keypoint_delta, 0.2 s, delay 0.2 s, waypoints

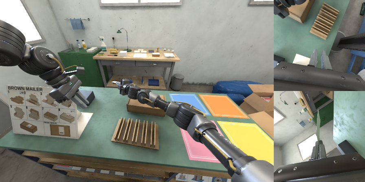R -149 395 601, -64 17 75, -14 93 -33, 0. L -236 300 288, 34 94 2, 7 -1 -100, 14. Base. Head 6 38. Camera 561, 0 62 79, 100 0 0

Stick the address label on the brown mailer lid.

R498500499499504499500496502 L498500498501500501501500501 B500500468
